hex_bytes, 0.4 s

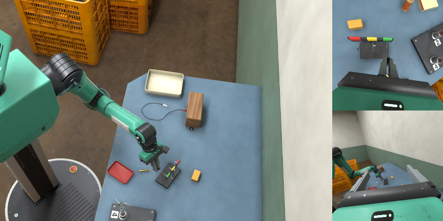R -165 1124 250, 61 7 79, 79 -7 -61, 110. L 38 1560 709, 26 89 -37, -71 -8 -70, 6. Camera 1664, 4 84 55, 100 -5 0

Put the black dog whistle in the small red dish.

8008008018008008000006AE8C87047E36F2CECFFE
